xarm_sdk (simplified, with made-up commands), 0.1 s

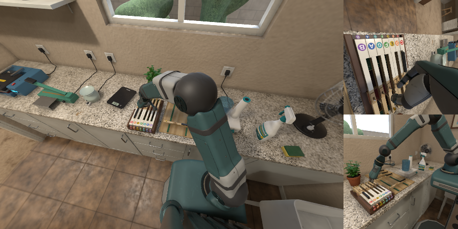R 475 428 132, 56 -22 -80, -22 89 -40, 8, tips 15 30 124, 16 64 125, 6 43 74. Base. Head 10 56. Camera 10 185 757, 55 10 -83, 17 -98 0
arm.set_servo_cartesian([475.1, 428.0, 132.1, -153.3, 26.6, -153.6])
arm.set_gripper_position(75)
arm.move_thumb(15.0, 29.9, 124.1)
arm.move_index(15.5, 63.5, 125.4)
arm.move_middle(5.8, 43.2, 74.0)
base.move(0.0, 0.0, 0.0)
head.move(10.0, 56.0)

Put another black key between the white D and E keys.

arm.set_servo_cartesian([473.6, 375.9, 132.2, -144.9, 13.3, -142.3])
arm.set_gripper_position(77)
arm.move_thumb(15.7, 29.7, 124.0)
arm.move_index(15.9, 62.9, 125.3)
arm.move_middle(6.2, 43.3, 73.7)
